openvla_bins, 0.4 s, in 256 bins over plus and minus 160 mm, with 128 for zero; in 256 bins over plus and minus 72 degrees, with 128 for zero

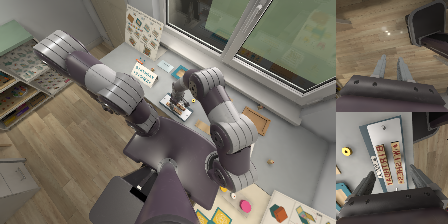R 63 -60 825, 1 36 93, -66 71 -27, 94. L -331 -5 748, 0 37 93, 49 81 -32, 32. Base. Camera 822, 0 -36 -93

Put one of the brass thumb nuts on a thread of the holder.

127 122 113 128 128 128 255 128 128 128 128 128 128 86 128 128 128
